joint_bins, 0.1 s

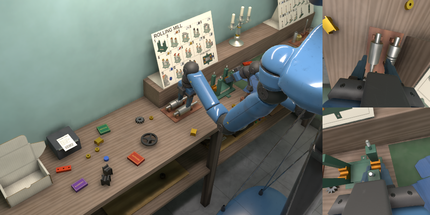R joints -4 -1 114 -3 -70 4, 567 -191 70, 68 1 -73, 1 -100 0, 26. L joints -7 22 97 -1 -112 97, 571 162 89, 12 1 -99, 99 1 12, 51. Torso joints 696. Base. Camera -368 1095 1224, 57 -47 -67, -63 -78 1

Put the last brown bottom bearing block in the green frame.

128 127 127 128 131 128 3 128 128 128 128 128 128 139 128 128 128 128
